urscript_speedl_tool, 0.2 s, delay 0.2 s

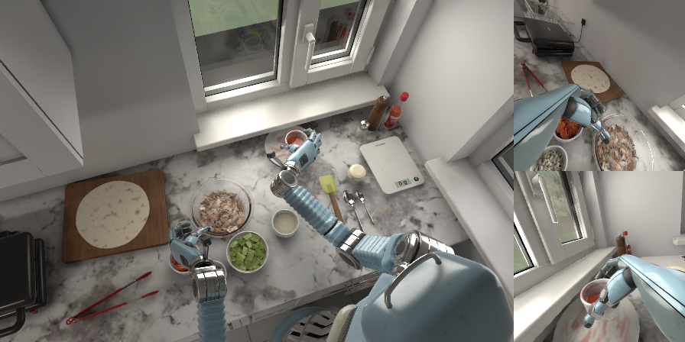R 153 1098 712, -38 61 69, 84 -9 53, 82, tips 16 37 130, 25 135 127, 6 135 127, -11 132 122, -28 131 106. L -166 1001 339, 43 51 75, 88 -41 -23, 48, tips 16 -57 128, 25 -122 127, 6 -122 127, -11 -123 122, -27 -126 106. Camera 1194, 1 88 47, 100 -1 0

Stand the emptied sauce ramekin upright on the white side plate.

speedl(in_tool([-0.015, 0.001, 0.026, 0.00, 0.00, 0.00]), a=5) # right
rq_move(98) # right
set_thumb([0.000, 0.000, 0.000]) # right
set_index([0.000, 0.000, 0.000]) # right
set_middle([0.000, 0.000, 0.000]) # right
set_ring([0.000, 0.000, 0.000]) # right
set_little([0.000, 0.000, 0.000]) # right
speedl(in_tool([0.000, 0.000, 0.000, 0.00, 0.00, 0.00]), a=5) # left
rq_move(141) # left
set_thumb([0.000, 0.000, 0.000]) # left
set_index([0.000, 0.000, 0.000]) # left
set_middle([0.000, 0.000, 0.000]) # left
set_ring([0.000, 0.000, 0.000]) # left
set_little([0.000, 0.000, 0.000]) # left
